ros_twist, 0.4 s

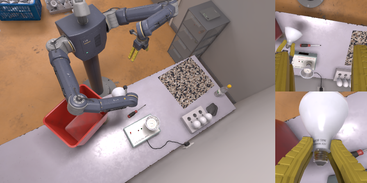R 518 -76 229, -41 1 -91, 58 78 -25, 31. L 421 149 549, 0 0 -100, -4 100 0, 110. Camera 823 -402 1473, -20 35 -91, 68 72 13

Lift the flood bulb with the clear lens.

right_twist: {linear: {x: -0.031, y: -0.026, z: 0.162}, angular: {x: 0.34, y: 0.48, z: -0.46}}
right_gripper: {position: 0.021}
left_twist: {linear: {x: 0.000, y: 0.000, z: 0.000}, angular: {x: 0.00, y: 0.00, z: 0.00}}
left_gripper: {position: 0.110}
